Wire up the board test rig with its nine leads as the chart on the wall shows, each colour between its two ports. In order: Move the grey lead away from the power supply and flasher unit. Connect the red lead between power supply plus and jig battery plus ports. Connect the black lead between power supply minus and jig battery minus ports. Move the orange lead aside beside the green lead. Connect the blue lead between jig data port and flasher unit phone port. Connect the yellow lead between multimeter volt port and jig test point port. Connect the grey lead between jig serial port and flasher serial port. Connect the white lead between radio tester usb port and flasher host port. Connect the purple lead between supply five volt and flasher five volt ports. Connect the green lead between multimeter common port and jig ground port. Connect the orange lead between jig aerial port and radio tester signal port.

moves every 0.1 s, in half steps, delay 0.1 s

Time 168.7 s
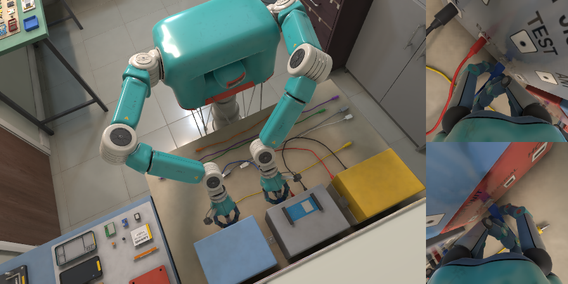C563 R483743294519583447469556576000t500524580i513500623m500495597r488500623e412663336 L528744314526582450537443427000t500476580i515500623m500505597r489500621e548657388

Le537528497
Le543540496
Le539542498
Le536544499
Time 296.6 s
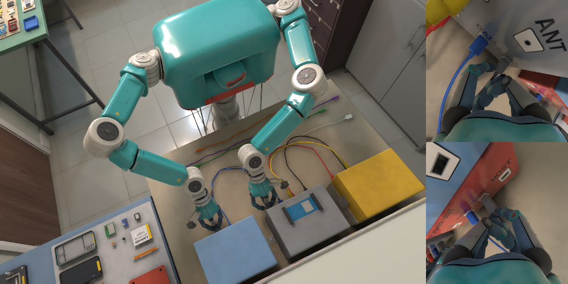C563 R470744292522582447468557575000t500524580i507500624m500495597r492500624e403657338 L517745309522582448534443425000t500476580i514500624m500505597r486500623e552676386

R505494491 Li497500498
R506494485 Li497500498
R507494483i499500498r502500498 Li497500498
R509492481i500500498r503500497
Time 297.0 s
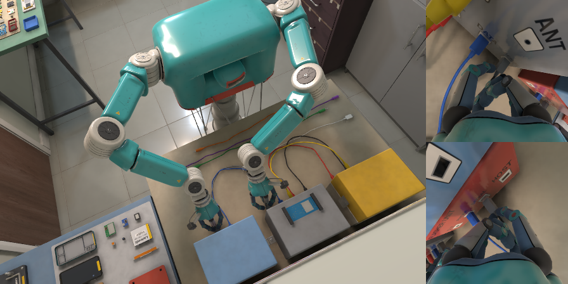C563 R470744291522583448467556576000t500524580i507500624m500495597r492500624e404657338 L517744310522582448534443425000t500476580i512500622m500505597r486500623e552676386

R511494481 Li499500500
R510498487i498500497r504500497 Li501500501
R506496487i495500498r505500497 Li502500502
R504498484i493500498r506500498 Li503500502
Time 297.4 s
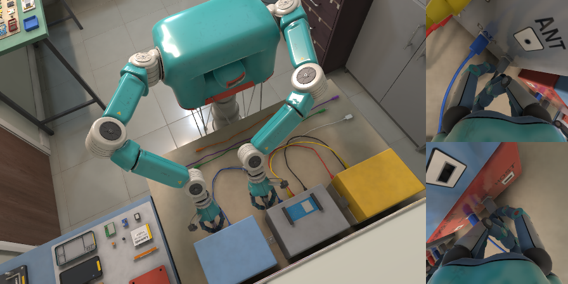C563 R471744290522583448467556576000t500524580i509500622m500495597r493500622e405657338 L516744310522582448534443425000t500476580i513500623m500505597r486500623e552676386

R503496482 Li503500502
R503494482 Li501500500
R505494483i497500501r501500501 Li499500499
R506494485i496500500r503500501
